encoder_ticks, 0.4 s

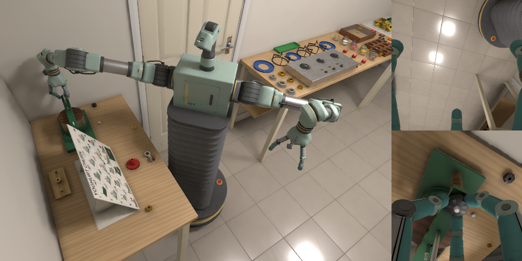R joints 125 53 95 72 35 78 -91, 108 -772 180, 0 0 -100, -67 74 0, 25, tips 0 -20 146, 18 10 146, -18 10 146. L joints 132 96 -100 133 -137 156 -115, 241 440 287, 1 0 -100, 0 -100 0, 142, tips 0 82 147, 71 -41 147, -71 -41 147. Torso joints 429. Base. Camera 995 133 1113, -67 -11 -73, -23 97 7
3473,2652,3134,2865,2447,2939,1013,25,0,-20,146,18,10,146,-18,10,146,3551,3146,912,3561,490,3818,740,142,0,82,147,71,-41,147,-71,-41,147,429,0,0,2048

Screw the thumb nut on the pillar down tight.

3474,2651,3133,2865,2446,2940,1012,33,0,-25,146,21,12,146,-22,13,146,3551,3146,912,3560,490,3817,740,142,0,82,147,71,-41,147,-71,-41,147,429,0,0,2048
